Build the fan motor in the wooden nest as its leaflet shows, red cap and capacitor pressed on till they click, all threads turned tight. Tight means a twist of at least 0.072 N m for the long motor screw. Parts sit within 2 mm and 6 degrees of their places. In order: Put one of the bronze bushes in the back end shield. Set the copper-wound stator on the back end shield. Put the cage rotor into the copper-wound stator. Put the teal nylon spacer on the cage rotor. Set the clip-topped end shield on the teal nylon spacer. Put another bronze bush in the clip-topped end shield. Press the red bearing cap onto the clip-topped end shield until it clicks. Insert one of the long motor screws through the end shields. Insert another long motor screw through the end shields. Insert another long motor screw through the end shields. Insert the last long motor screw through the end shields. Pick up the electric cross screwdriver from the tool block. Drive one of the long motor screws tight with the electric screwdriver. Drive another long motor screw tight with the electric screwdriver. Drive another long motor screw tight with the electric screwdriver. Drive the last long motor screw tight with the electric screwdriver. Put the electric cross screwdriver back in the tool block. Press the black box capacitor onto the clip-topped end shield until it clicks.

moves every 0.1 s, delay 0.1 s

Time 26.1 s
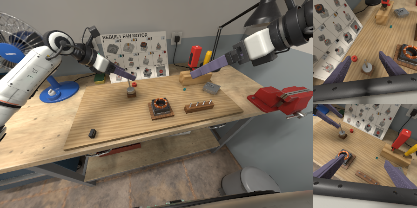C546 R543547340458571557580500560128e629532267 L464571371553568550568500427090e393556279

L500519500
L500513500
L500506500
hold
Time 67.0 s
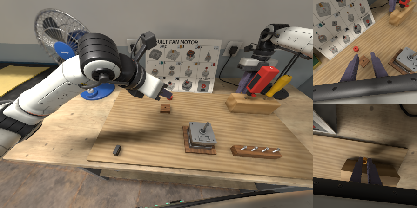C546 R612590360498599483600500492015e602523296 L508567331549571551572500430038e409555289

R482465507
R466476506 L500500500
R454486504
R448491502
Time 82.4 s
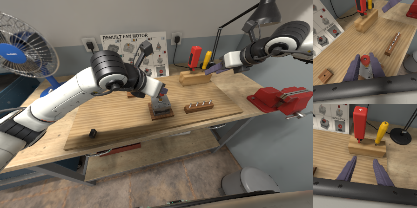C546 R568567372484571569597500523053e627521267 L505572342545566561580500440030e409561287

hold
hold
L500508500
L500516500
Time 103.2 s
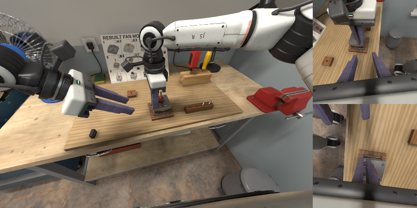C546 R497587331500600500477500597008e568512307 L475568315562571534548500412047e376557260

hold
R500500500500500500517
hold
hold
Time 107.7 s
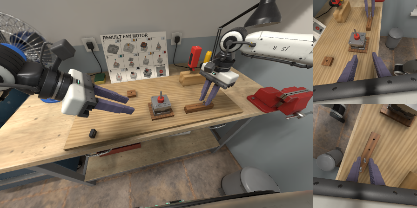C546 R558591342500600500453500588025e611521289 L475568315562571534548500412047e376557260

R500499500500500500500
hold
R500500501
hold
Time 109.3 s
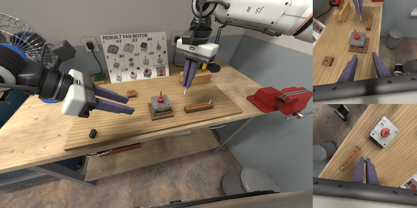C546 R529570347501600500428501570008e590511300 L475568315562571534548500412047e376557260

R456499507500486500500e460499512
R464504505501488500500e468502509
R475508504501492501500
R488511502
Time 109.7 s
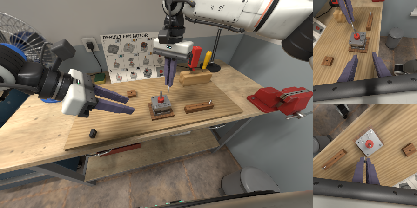C546 R511571349501600500415501553008e571511306 L475568315562571534548500412047e376557260

R497509501500499501500
R500504500
R500501500
hold
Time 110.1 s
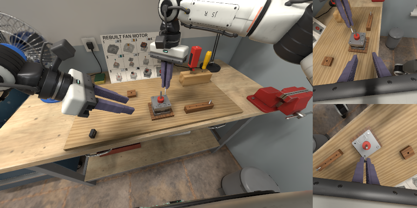C546 R509573350500600500415500552008e571512306 L475568315562571534548500412047e376557260

hold
R501502500
R501503500
R501503500
R500503500
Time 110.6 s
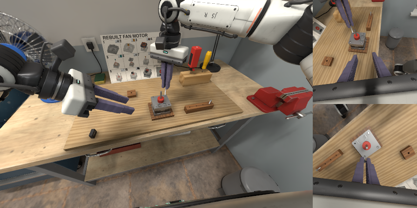C546 R510574350500600500415500553008e571512306 L475568315562571534548500412047e376557260

R500504500
R500504500
hold
hold
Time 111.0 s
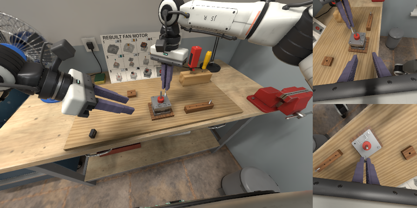C546 R510576350500600500415500553008e571513306 L475568315562571534548500412047e376557260

hold
R499509500
R500519500
R500521500
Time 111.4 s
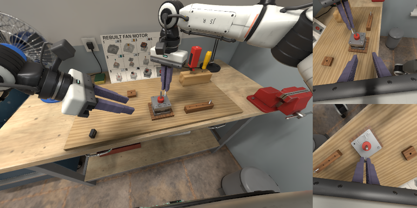C546 R509579350500600500415500553008e571514307 L475568315562571534548500412047e376557260

R500518500
R500514500
R500510500
R500505500
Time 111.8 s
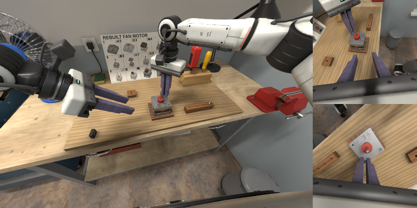C546 R510586349500600500415500553008e572518308 L475568315562571534548500412047e376557260

hold
R500500501
hold
R500500501500500500517
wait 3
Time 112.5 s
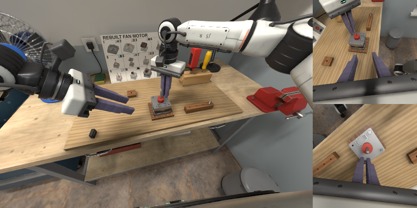C546 R510587350500600500415500553016e572518308 L475568315562571534548500412047e376557260

hold
hold
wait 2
R500488500
R503476499500501500500
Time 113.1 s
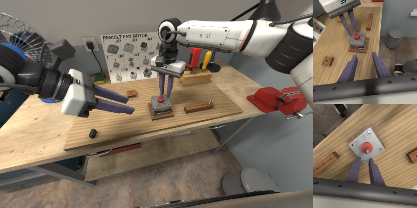C546 R510586350500600500415500553025e572518308 L475568315562571534548500412047e376557260

R519478498501505500500
R537488497500509500500
R549497497500512500500e540496487
R553505496500514500500e543499484
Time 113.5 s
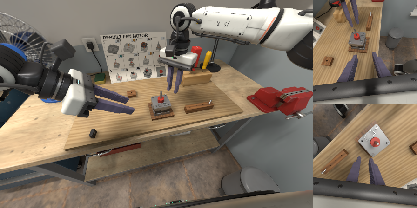C546 R524579349500600501422499563025e584514303 L475568315562571534548500412047e376557260

R554507496499514500500
R554508496499514499500
R554508497499514499500
R553508497500514500500
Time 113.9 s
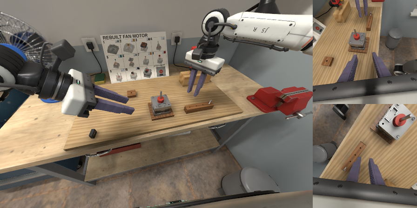C546 R545582347500600500436500577025e598516297 L475568315562571534548500412047e376557260

R548507496500512500500
R540506497500510499500e522505482
R528504498500507499500e513501488
R518502499499505500500
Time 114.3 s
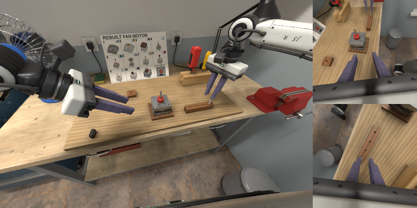C546 R564585346500600501450499587025e611519288 L475568315562571534548500412047e376557260

R509501499
hold
hold
hold
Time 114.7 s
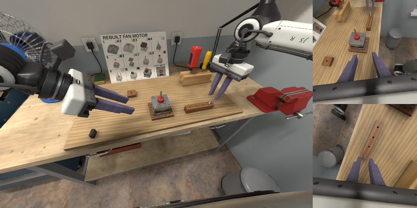C546 R568585345500600500453500588025e614520286 L475568315562571534548500412047e376557260

R500508501
R500515500
R500516500
R501511500
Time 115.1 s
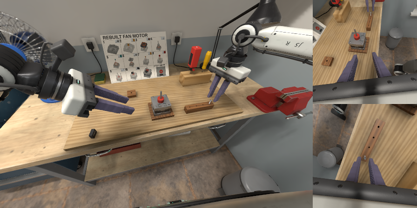C546 R568589345500600500453500588025e614521286 L475568315562571534548500412047e376557260

R500506500
hold
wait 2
R500500500500500500475
hold
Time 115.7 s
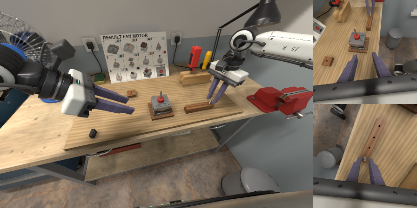C546 R568591345500600500453500588025e614522286 L475568315562571534548500412047e376557260

hold
hold
hold
hold
R500493500
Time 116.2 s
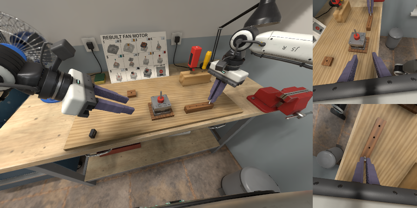C546 R568591345500600500453500588008e614522286 L475568315562571534548500412047e376557260

R500481500
R500469500
R500461500
R491462498500501499500
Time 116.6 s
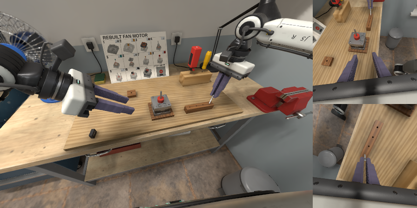C546 R568579345500600500453500588008e613519286 L475568315562571534548500412047e376557260

R475469495500504499500e486482507
R461480492500506500500e481483511
R452491490500506500500e478487514
R447498490500507500500e474490516
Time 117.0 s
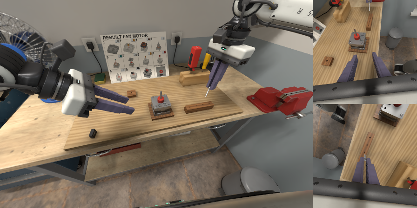C546 R552570342501600500459500591008e606512290 L475568315562571534548500412047e376557260

R446499490500508501500e471490517
R446498490500508501500e469490516
R447499489500507501500e467491515
R451501490500507501500e467493513
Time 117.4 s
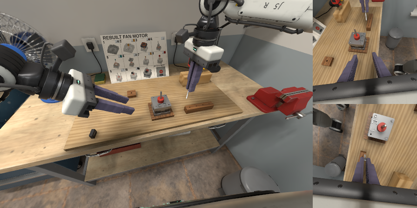C546 R528569338501600500470500596008e591507298 L475568315562571534548500412047e376557260

R458504492500506501500
R470508494500504501500
R485512497
R495510500
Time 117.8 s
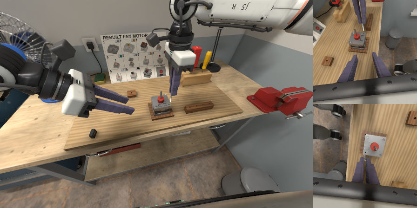C546 R515572335501600500477500597008e582506301 L475568315562571534548500412047e376557260

R499505500
hold
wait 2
R501501500
R500503501
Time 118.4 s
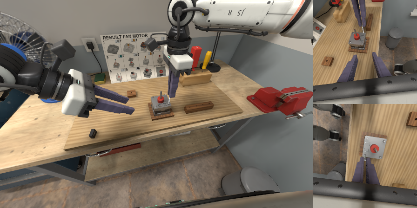C546 R515574335500600500477500597008e582507302 L475568315562571534548500412047e376557260

R500504501
R500503500
R500503499
R500504500
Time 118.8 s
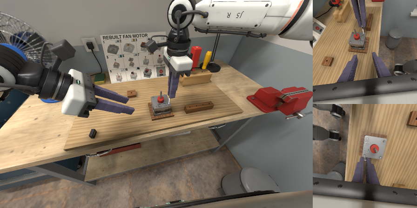C546 R515575335500600500477500597008e582508302 L475568315562571534548500412047e376557260

hold
hold
hold
R500509499
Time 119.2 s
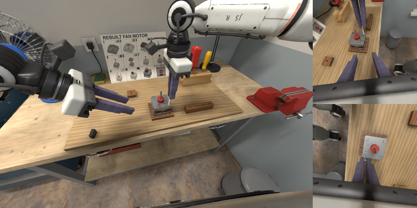C546 R515576335500600500477500597008e582508302 L475568315562571534548500412047e376557260

R500518499
R501521500
R500518500
R500514500
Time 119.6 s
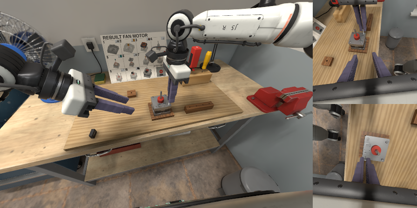C546 R515582335500600500477500597008e582511303 L475568315562571534548500412047e376557260

R500511500
hold
hold
hold
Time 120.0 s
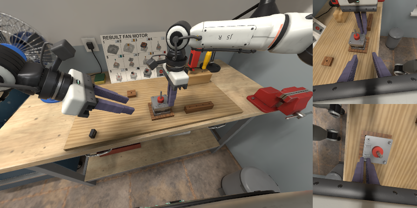C546 R515587335500600500477500597008e583513304 L475568315562571534548500412047e376557260

R500501500500500500517
hold
hold
hold
hold
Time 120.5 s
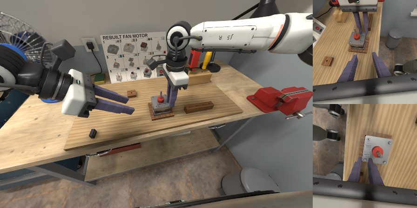C546 R515587335500600500477500597025e583513304 L475568315562571534548500412047e376557260

hold
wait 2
R500487501500501500540 L506507507501502498540
R501476502501502501540 L513516515501505497540
R505476509503506503540e509488492 L520524523502507495540
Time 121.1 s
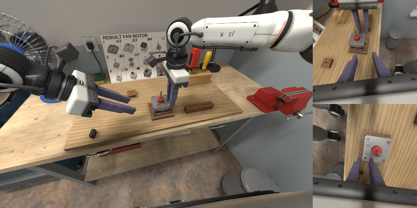C546 R515583335500600500478500597029e583513303 L477570317564569533546500411047e377559260

R510482516504511506531 L525528529503509493540
R512489520504515508500 L527531531503510493540
R514494521505516508500 L526531530503509493540
R514496521505516508500 L523528527503508493540
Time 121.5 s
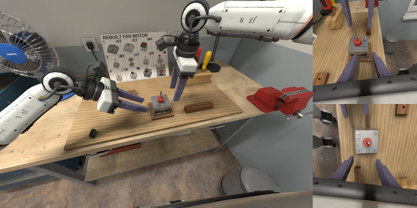C546 R519576342491599507496493600071e589510300 L488582329575562525533499406047e385569265

R514496521505516509500 L520523522503507494540
R514496522505516509500 L514516516502505496525
R514496522506516508500 L509511511501502498500
R514495521506516508500 L504505506
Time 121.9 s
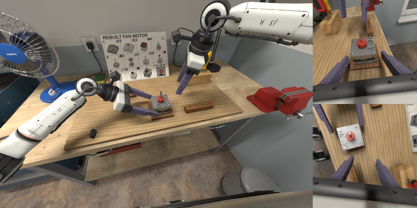C546 R526574353480596520525485596071e600512295 L496592338581555519523500403104e395577270

R514495521505515508500
R515495522505515508500
R515495522505516508500 L500500500500500500500
R515495522506516508500e512502491
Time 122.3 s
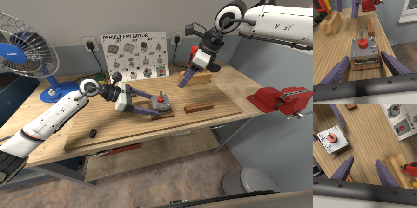C546 R532572361475592531546483587071e605514292 L496592339581555520524500403104e395577270

R515495522506516509500e511501491
R515494522506516509500
R516495522505516508500
R516495522505516508500
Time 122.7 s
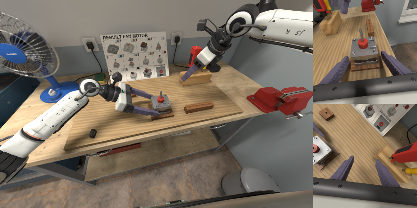C546 R539570371473585545569484571071e610516288 L496592339582555520523500403104e395577270

R516495522506516508500
R516495521506516508500
R516495521505516508500
R516495522505515508500
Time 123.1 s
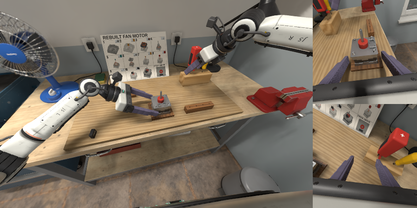C546 R546568381476578558586489551071e613518286 L496592339582555520523500403104e396577270

R517495522506515508500
R515495519505514507500
R513496515504512506500
R509497511503509505500
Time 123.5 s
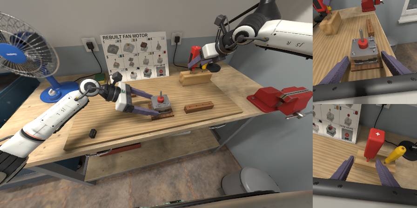C546 R553566390481571568595497530071e614519286 L496592339581555520524500403104e395577270

R506498507502506503500
R503498504
hold
R500500500
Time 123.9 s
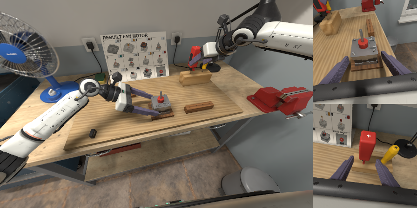C546 R555565392483568571597500523071e614520286 L496592339581555520524500403104e396577270

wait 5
L500499500
hold
hold
hold
R497504510 L503504500
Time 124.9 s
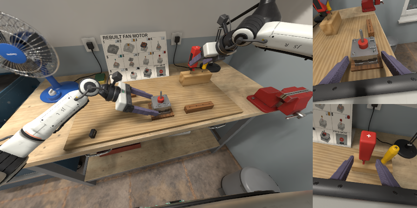C546 R555565392483568571597500523071e614520286 L496592339582555520523500403104e396577270

R494507520 L507507501
R492510526e482499516 L508509502
R493509527 L508509502
R495507521501501500500 L507508502
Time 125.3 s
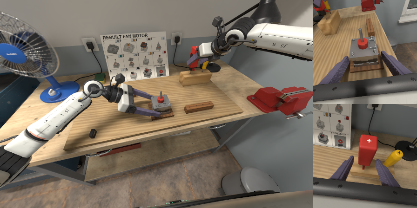C546 R553568400483569571597500523071e608520291 L499595339582555519523500403104e397578270

R497505514 L506506501
R498502507 L504503500
hold
hold
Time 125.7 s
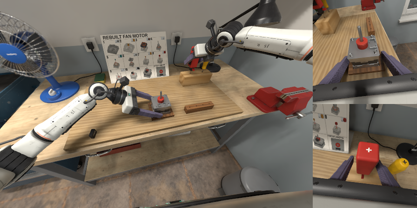C546 R552570406484568571597500522071e603521295 L501597340581555520523500403104e399579271

R500500500
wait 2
R500500500500500500460 L500500500500501500460
R500500500500500500460 L500500500500501500460
R500500500500500500460 L500500500500500500460
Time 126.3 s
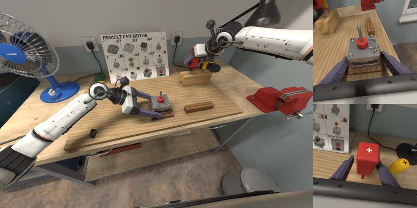C546 R552570407484568572597500522071e603521295 L501597340582554519523500403104e399579271

hold
R500500500500500500460 L500500500500500500460
R500500500500500500490 L500500500500500500490
R500493500500500500490 L500500500500500500490
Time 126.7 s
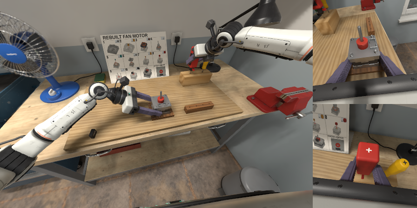C546 R552570407484568572597500522042e603521295 L501597340582555519523500403082e399579271

R500482500500500500490 L500500500500500500490
R500467500
R500458499
R499453500
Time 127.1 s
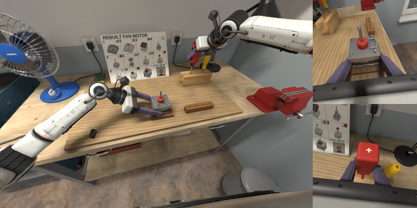C546 R552561406484568571597500522042e603519295 L501597340582555519523500403082e399579271

R499453499
R492462491500497500500
R480475477500493500500e505487491
R472488466500490500500
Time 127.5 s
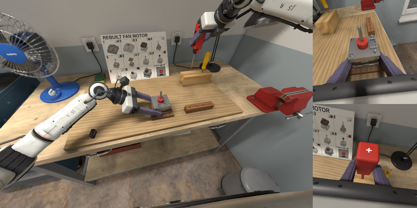C546 R549543403481568571597500526042e601512294 L501597340582555519523500403082e399579271

R466498459500489500500
R464504457500488500500
R463505457499487500500
R463505456499487500500
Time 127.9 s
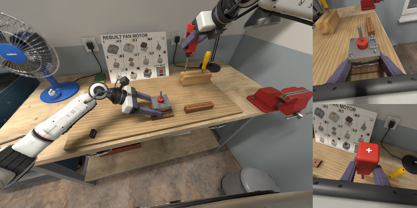C546 R534542386470568567591499542042e606510289 L501597340582555519523500403082e399579271

R463505456499488500500
R463506456499488500500e503497496
R463506456499487501500e502497497
R466507459499488501500e501500499
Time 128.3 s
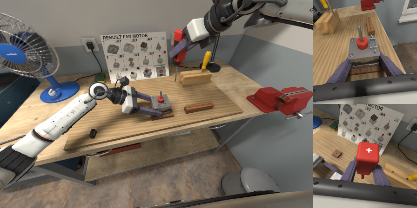C546 R517545366458569560581499558042e608510287 L501597340582555519523500403082e399579271

R472509466499490500500e499500501
R480512476500493500500
R490513488500496500500
R497511495
